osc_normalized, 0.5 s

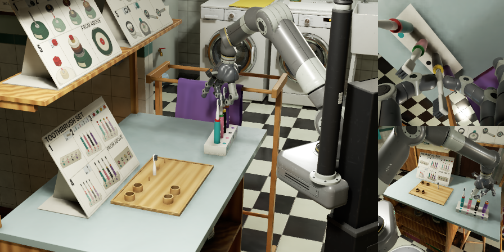R 722 -18 1026, 10 3 -99, 99 1 10, 7, tips 0 -18 158, 30 97 176, 0 12 159, -30 99 175. Camera -1173 1296 1867, 79 -48 -38, -52 -86 0

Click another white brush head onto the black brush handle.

[-0.001, 0.001, -0.107, 0.000, 0.000, 0.000, 1.00, 0.000, 0.000, 0.000, 0.000, 0.000, 0.000, 0.000, 0.000, 0.000, 0.000, 0.000, 0.000]
